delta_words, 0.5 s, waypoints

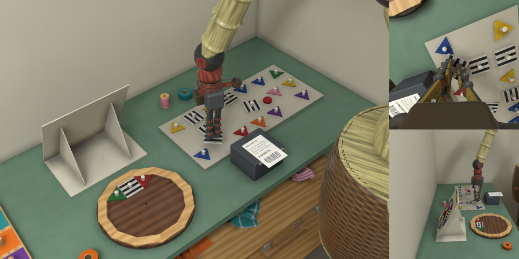R 6 989 1051, 0 100 0, -34 0 94, 11. Camera 1066, -3 68 73, 100 5 0

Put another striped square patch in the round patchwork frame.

R left 171 up 5 near 118 ccw 8 close 4
